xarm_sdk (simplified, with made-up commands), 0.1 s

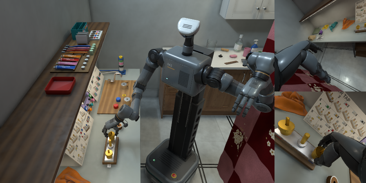R 563 -191 84, 0 1 -100, 76 -65 0, 46, tips 16 16 124, 26 78 124, 6 79 125, -14 43 56. L 266 442 544, 0 -1 -100, -100 0 0, 96, tips 17 13 122, 29 -106 123, 6 -107 125, -18 -107 121. Base. Camera 1124 594 1158, -58 -56 -60, -69 72 0
right.set_servo_cartesian([563.2, -191.4, 84.2, -179.9, -0.5, 49.3])
right.set_gripper_position(406)
right.move_thumb(16.1, 16.1, 123.6)
right.move_index(26.4, 77.8, 124.5)
right.move_middle(5.6, 79.1, 124.5)
right.move_ring(-13.6, 43.1, 56.1)
left.set_servo_cartesian([266.3, 442.5, 544.2, 179.9, -0.3, -90.0])
left.set_gripper_position(850)
left.move_thumb(16.9, 12.7, 121.9)
left.move_index(29.1, -106.0, 123.5)
left.move_middle(5.6, -106.9, 124.6)
left.move_ring(-18.0, -107.0, 121.0)
base.move(0.0, 0.0, 0.0)

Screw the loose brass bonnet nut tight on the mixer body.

right.set_servo_cartesian([562.6, -191.9, 85.3, -179.9, -0.4, 76.7])
right.set_gripper_position(422)
right.move_thumb(16.2, 14.4, 123.5)
right.move_index(26.2, 78.2, 124.5)
right.move_middle(5.6, 79.3, 124.5)
right.move_ring(-13.5, 42.1, 58.0)
left.set_servo_cartesian([265.8, 441.1, 544.9, 180.0, -0.2, -90.0])
